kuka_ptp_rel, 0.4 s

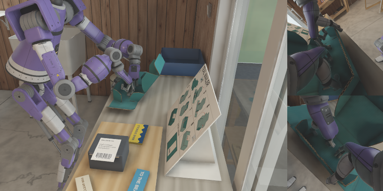R joints 42 15 -35 115 19 -104 31, 398 -54 32, -35 -2 -94, 92 19 -35, 76, tips 15 0 124, 24 91 125, 6 91 125, -10 40 66. L joints 56 28 -46 95 63 -75 -44, 445 57 0, 0 10 -99, -8 99 10, 29, tips 16 -17 107, 16 -77 106, 6 -44 74, -10 -40 66. Torso joints 448. Base. Camera 650 -1244 646, -9 88 -47, 99 11 1

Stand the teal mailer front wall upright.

R: PTP_REL {A1 -0.37, A2 0.00, A3 -0.28, A4 -0.85, A5 0.09, A6 0.51, A7 -0.34}
R: GRIP(72.7)
R: SET_thumb({thumb_x -0.8, thumb_y 2.6, thumb_z 0.7})
L: PTP_REL {A1 1.29, A2 0.64, A3 0.68, A4 2.62, A5 0.87, A6 -2.41, A7 2.08}
L: GRIP(34.5)
L: SET_index({index_x 0.0, index_y -0.9, index_z 0.1})
